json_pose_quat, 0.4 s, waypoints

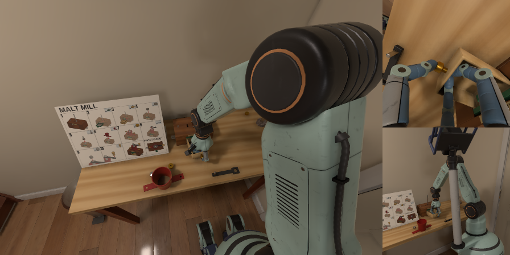R 373 82 841, -6 -1 -100, 99 12 -6, 20, tips 0 -27 145, 9 11 141, -9 11 141. Base. Camera 51 196 1458, 62 -12 -77, -19 -98 0
{"arm": {"position": [0.373, 0.082, 0.841], "rotation": [0.016, -0.664, -0.747, 0.024], "gripper": 0.020, "thumb": [0.000, -0.027, 0.145], "index": [0.009, 0.011, 0.141], "middle": [-0.009, 0.011, 0.141]}, "base": [0.000, 0.000, 0.000]}

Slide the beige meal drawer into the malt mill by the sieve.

{"arm": {"position": [0.397, 0.093, 0.837], "rotation": [0.007, -0.704, -0.711, 0.012], "gripper": 0.005, "thumb": [0.000, -0.009, 0.139], "index": [0.004, 0.000, 0.136], "middle": [-0.004, 0.000, 0.136]}}
